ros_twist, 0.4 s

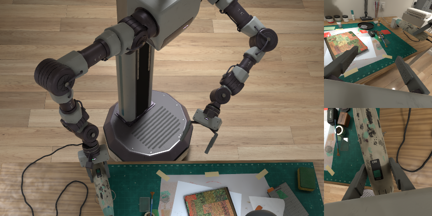R 267 -583 85, 47 -20 -86, -50 -87 -7, 55. L 456 -233 150, 22 -90 -37, -97 -18 -14, 104. Camera 800 -925 1614, -32 42 -85, 73 68 6

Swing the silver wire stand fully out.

right_twist: {linear: {x: -0.035, y: -0.042, z: -0.111}, angular: {x: -0.05, y: 0.01, z: -0.13}}
right_gripper: {position: 0.046}
left_twist: {linear: {x: 0.000, y: 0.000, z: 0.000}, angular: {x: 0.00, y: 0.00, z: 0.00}}
left_gripper: {position: 0.104}
